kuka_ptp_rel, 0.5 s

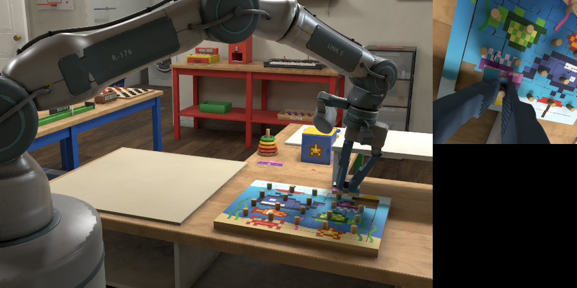R joints 33 64 52 7 71 -47, 641 -363 67, -4 17 -99, -18 97 17, 9. Torso joints 175. Base. Camera -434 -660 461, 83 49 -27, 50 -86 0

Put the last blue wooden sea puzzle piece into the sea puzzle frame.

PTP_REL {A1 1.69, A2 9.12, A3 -15.68, A4 0.04, A5 6.35, A6 4.31}
GRIP(0.0)
